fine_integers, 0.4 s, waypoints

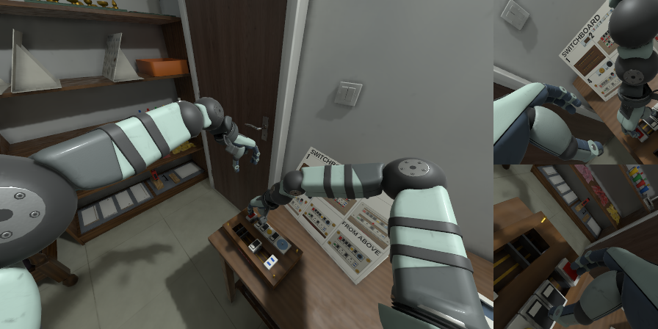R 520 -172 862, -9 -4 -99, 89 44 -10, 60, tips 12 5 105, 21 76 106, 6 79 107, -8 34 55. L 538 -127 1114, 0 0 -100, -43 90 0, 54, tips 12 -6 105, 20 -73 105, 5 -72 106, -8 -34 55. Base. Camera 141 -24 1412, 78 -21 -59, -26 -97 0
51961,-17175,86220,-16317,-26115,1298,5956,1226,547,10454,2066,7607,10561,569,7919,10694,-817,3376,5509,53810,-12710,111353,6908,-30633,65,5413,1244,-573,10466,1978,-7268,10519,496,-7225,10557,-806,-3358,5526,0,0,0

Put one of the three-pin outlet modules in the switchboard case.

51754,-17089,88058,-16386,-26067,1423,5615,1228,507,10453,2055,7375,10567,564,7377,10601,-815,3377,5519,53531,-12679,111548,6911,-30692,-5,5385,1268,-671,10481,1978,-7274,10516,491,-7228,10575,-809,-3357,5536,17,-17,-5
